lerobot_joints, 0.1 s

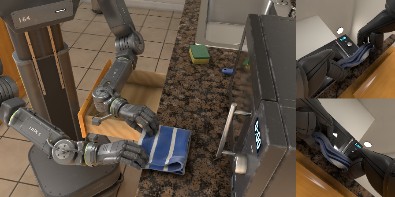R joints 30 4 -32 57 -37 28 55, 634 47 916, 59 63 -50, 33 37 87, 10, tips 14 32 102, 18 55 105, 4 54 105, -10 50 102, -24 51 92. L joints 18 18 -53 91 -70 -68 94, 569 113 915, 80 25 -55, -52 -16 -84, 7, tips 15 -38 100, 18 -57 105, 3 -58 105, -10 -59 101, -23 -56 92. Torso joints 787. Camera 1014 -197 1545, -61 42 -67, 55 83 2
{"right_j1.pos": 29.8, "right_j2.pos": 4.1, "right_j3.pos": -32.1, "right_j4.pos": 56.6, "right_j5.pos": -37.5, "right_j6.pos": 28.1, "right_j7.pos": 55.4, "right_grip.pos": 12, "right_thumb_x.pos": 13.6, "right_thumb_y.pos": 31.8, "right_thumb_z.pos": 102.4, "right_index_x.pos": 18.1, "right_index_y.pos": 54.6, "right_index_z.pos": 105.2, "right_middle_x.pos": 3.5, "right_middle_y.pos": 54.2, "right_middle_z.pos": 105.0, "right_ring_x.pos": -10.4, "right_ring_y.pos": 50.4, "right_ring_z.pos": 102.2, "right_little_x.pos": -23.6, "right_little_y.pos": 51.0, "right_little_z.pos": 92.2, "left_j1.pos": 17.8, "left_j2.pos": 17.8, "left_j3.pos": -53.3, "left_j4.pos": 91.1, "left_j5.pos": -70.1, "left_j6.pos": -67.5, "left_j7.pos": 93.6, "left_grip.pos": 9, "left_thumb_x.pos": 14.7, "left_thumb_y.pos": -38.5, "left_thumb_z.pos": 99.8, "left_index_x.pos": 17.8, "left_index_y.pos": -57.5, "left_index_z.pos": 105.1, "left_middle_x.pos": 3.2, "left_middle_y.pos": -58.4, "left_middle_z.pos": 105.1, "left_ring_x.pos": -10.2, "left_ring_y.pos": -58.8, "left_ring_z.pos": 101.4, "left_little_x.pos": -23.3, "left_little_y.pos": -55.6, "left_little_z.pos": 92.2, "t1.pos": 786.9}

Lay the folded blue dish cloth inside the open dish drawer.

{"right_j1.pos": 32.0, "right_j2.pos": 7.9, "right_j3.pos": -39.0, "right_j4.pos": 60.7, "right_j5.pos": -39.2, "right_j6.pos": 20.7, "right_j7.pos": 63.6, "right_grip.pos": 13, "right_thumb_x.pos": 12.8, "right_thumb_y.pos": 28.8, "right_thumb_z.pos": 103.4, "right_index_x.pos": 17.9, "right_index_y.pos": 52.2, "right_index_z.pos": 105.1, "right_middle_x.pos": 3.6, "right_middle_y.pos": 51.6, "right_middle_z.pos": 104.2, "right_ring_x.pos": -10.1, "right_ring_y.pos": 49.0, "right_ring_z.pos": 101.8, "right_little_x.pos": -22.6, "right_little_y.pos": 50.0, "right_little_z.pos": 92.2, "left_j1.pos": 17.9, "left_j2.pos": 18.0, "left_j3.pos": -52.3, "left_j4.pos": 92.7, "left_j5.pos": -66.9, "left_j6.pos": -67.1, "left_j7.pos": 90.9, "left_grip.pos": 11, "left_thumb_x.pos": 13.7, "left_thumb_y.pos": -31.5, "left_thumb_z.pos": 102.8, "left_index_x.pos": 17.8, "left_index_y.pos": -53.5, "left_index_z.pos": 105.1, "left_middle_x.pos": 3.2, "left_middle_y.pos": -55.4, "left_middle_z.pos": 105.1, "left_ring_x.pos": -10.2, "left_ring_y.pos": -58.8, "left_ring_z.pos": 102.4, "left_little_x.pos": -23.2, "left_little_y.pos": -54.1, "left_little_z.pos": 92.2, "t1.pos": 786.7}
